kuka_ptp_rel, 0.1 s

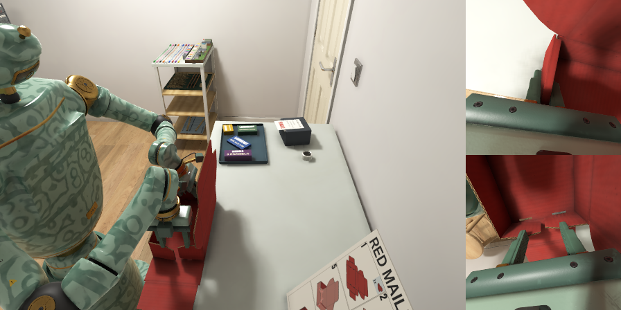R joints 75 30 -69 107 119 -131 26, 459 -117 918, 1 -1 -100, 100 5 1, 55. L joints 52 31 -64 119 64 -117 109, 484 114 860, 52 0 -86, 1 -100 0, 9. Torso joints 293. Base. Camera 678 -559 1552, -10 80 -60, 99 10 -3

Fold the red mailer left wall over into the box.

R: PTP_REL {A1 2.05, A2 1.36, A3 -0.49, A4 1.37, A5 2.11, A6 0.59, A7 3.39}
R: GRIP(52.2)
L: PTP_REL {A1 -0.06, A2 0.07, A3 0.00, A4 0.16, A5 -0.03, A6 -0.05, A7 0.08}
L: GRIP(7.2)
